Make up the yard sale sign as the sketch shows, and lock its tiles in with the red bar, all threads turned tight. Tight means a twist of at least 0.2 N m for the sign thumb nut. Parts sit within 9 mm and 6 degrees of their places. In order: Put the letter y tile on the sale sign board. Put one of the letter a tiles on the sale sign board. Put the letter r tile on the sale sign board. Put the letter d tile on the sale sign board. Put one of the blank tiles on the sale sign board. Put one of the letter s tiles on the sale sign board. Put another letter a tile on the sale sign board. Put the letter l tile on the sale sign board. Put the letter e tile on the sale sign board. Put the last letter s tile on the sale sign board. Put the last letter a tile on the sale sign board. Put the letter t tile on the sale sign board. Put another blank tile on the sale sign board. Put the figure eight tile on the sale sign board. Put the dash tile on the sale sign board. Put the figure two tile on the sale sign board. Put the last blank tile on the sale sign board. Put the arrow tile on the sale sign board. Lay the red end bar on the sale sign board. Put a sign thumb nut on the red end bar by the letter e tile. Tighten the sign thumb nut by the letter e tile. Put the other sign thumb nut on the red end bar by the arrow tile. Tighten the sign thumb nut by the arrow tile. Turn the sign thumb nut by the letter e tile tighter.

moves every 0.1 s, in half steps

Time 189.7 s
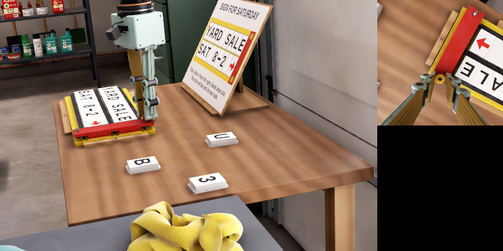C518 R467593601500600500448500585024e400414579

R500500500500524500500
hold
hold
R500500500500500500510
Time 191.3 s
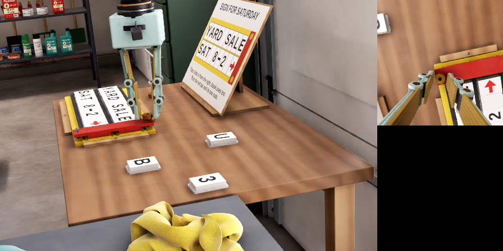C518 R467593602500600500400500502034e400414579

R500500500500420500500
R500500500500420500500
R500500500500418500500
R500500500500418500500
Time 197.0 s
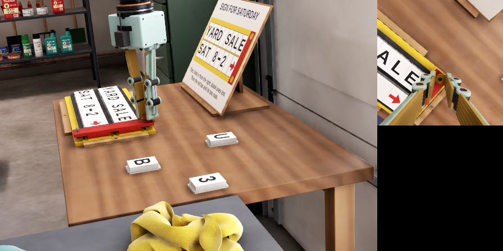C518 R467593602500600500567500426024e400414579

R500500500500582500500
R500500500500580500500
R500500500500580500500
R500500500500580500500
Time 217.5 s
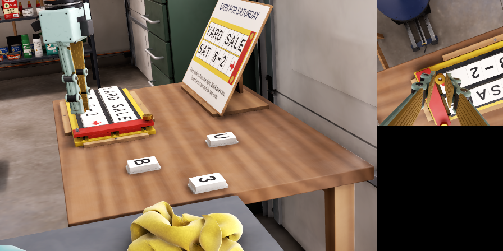C518 R425586600501600502517498599025e378395581

R465500428496436501500
R473506444497450503500
R483512465497468503500
R494520484497484503500
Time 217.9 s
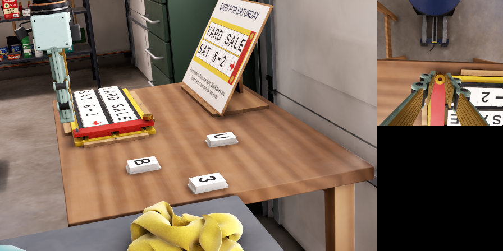C518 R420588590500600501484499599025e378393574

R498522494
R500514500
R498504501499500498500
R500500500
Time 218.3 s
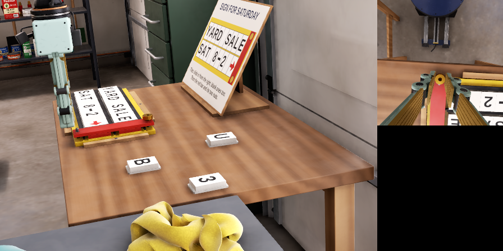C518 R419590589500600500483500599025e380395575

hold
hold
hold
R518498506
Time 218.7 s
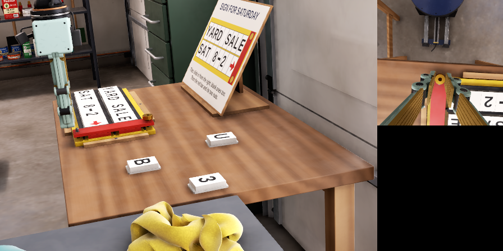C518 R420590589500600500483500599025e381395575

R533498508
R526502506
R510506502
R501506502
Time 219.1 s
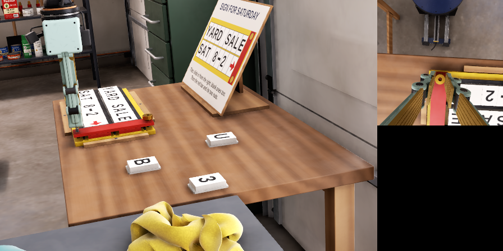C518 R424591590499600500483500599025e383397576

R500508500
R500508500502500499500
R500508500500506500500
R500504500500534500500
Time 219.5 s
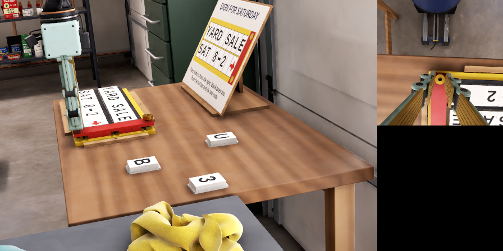C518 R424593590500600500488500599025e384398576

R500502500500562500500
R500500500500576500500
R501500502500578500500
R501500502500578500500
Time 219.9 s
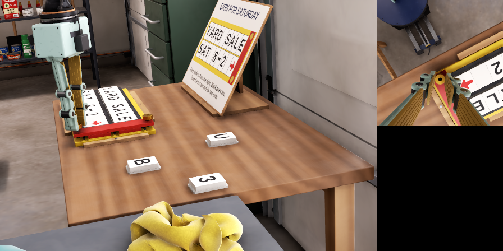C518 R424593590500600500543500590025e384398576

R501500502500578500500
R501500502500578500500
R501500502500580500500
R500500500500578500500
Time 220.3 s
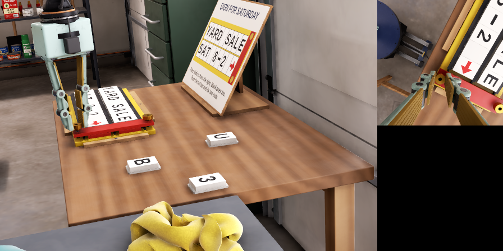C518 R424593591500600500587500550025e384398576

R500500500500578500500
R500500500500578500500
R500500500500578500500
R500500500502578499500
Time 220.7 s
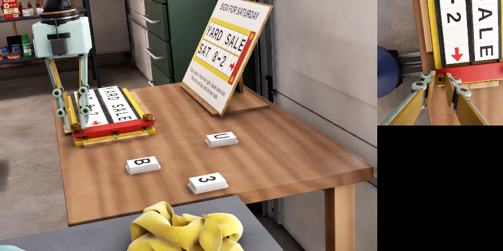C518 R424593591500600500600500493025e384398576

R500500500502580499500
R500500500500578500500
R500500500498578501500
R500500500500578500500
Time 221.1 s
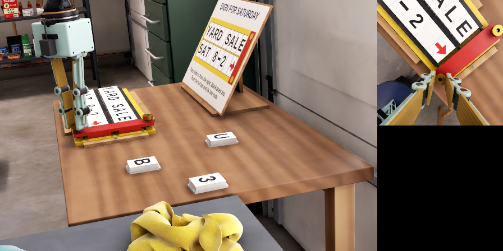C518 R424593591500600499578500437025e384398576

R500500500500578500500
R500500500500580500500
R500500500500582500500
R500500500502582499500
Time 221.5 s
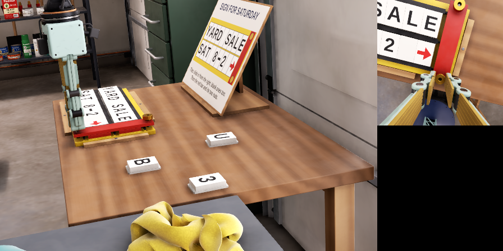C518 R425593590500600500528500404025e384398576

R500500500500582500500
R500500500500582500500
R500500500501584502500
R500500500500582500500
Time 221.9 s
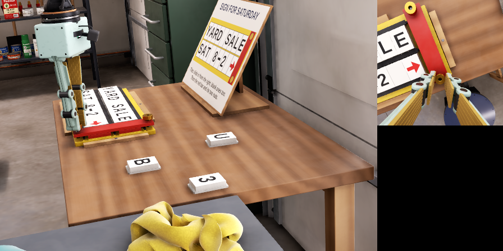C518 R425593590500600500466499406025e384398576

R500500500500582500500
R500500500500582500500
R500500500500582500500
R498500501500582500500
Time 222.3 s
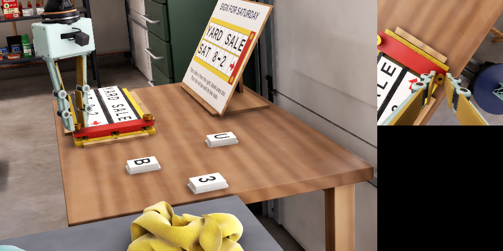C518 R424593590500600500417500444025e384398576

R500500500500582500500
R500500500500582500500
R500500500500582500500
R498500501500582500500
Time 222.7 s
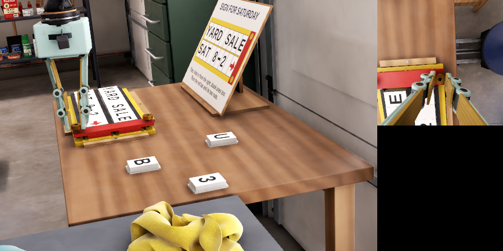C518 R424593590499600500400499503025e384398576

R498500501502582499500
R500500500500582500500
R501500502500582500500
R501500502500582500500
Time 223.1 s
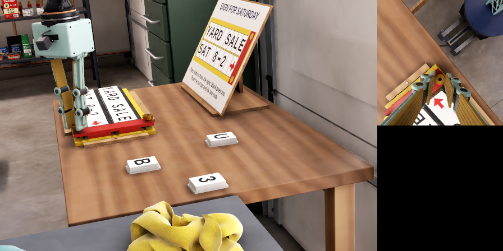C518 R424593590500600500421500561025e384398576

R500500503502582499500
R500500500502568499500
R500500500500534500500
hold
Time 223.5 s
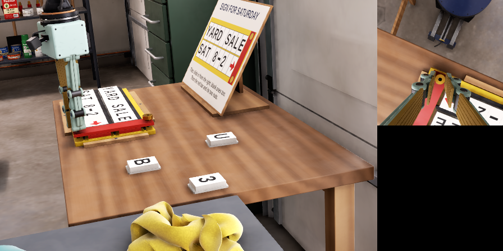C518 R424593590500600500450500587025e384398576

hold
R500500500502502499510
R501500502500502500509
hold
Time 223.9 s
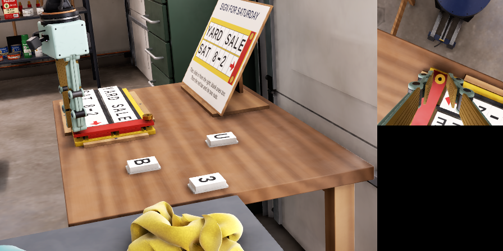C518 R424593590500600500451500587034e384398576

hold
R499500498500496500500
R500500500500468500500
R500500500500436500500
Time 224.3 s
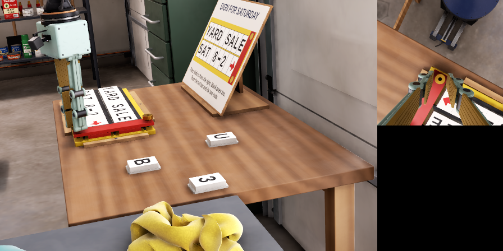C518 R424593590500600500437500578034e384398576

R500500500500422500500
R500500500500420500500
R500500500500420500500
R500500500500418500500
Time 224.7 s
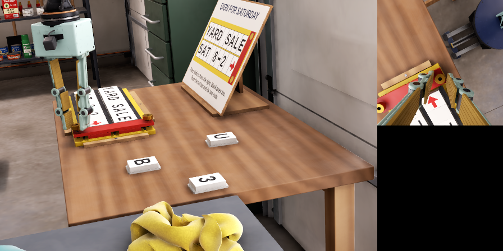C518 R424593590500600500404500527034e384398576

R500500500500418500500
R500500500500420500500
R500500500500420500500
R500500500500420500500
